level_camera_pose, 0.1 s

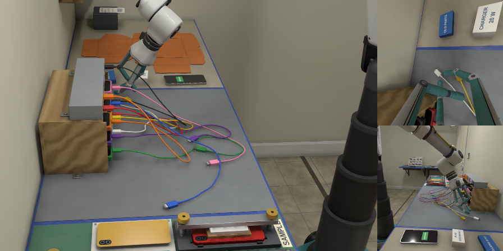R -200 691 1419, -55 82 17, 78 57 -25, 46, tips 0 53 154, 15 9 200, -16 9 200. Base. Camera 1596, 3 50 86, 100 -5 0
R450673605445582517578557475046t500500500i500500500m500500500 B500500500

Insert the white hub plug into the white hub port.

R444676604446582518578557474047
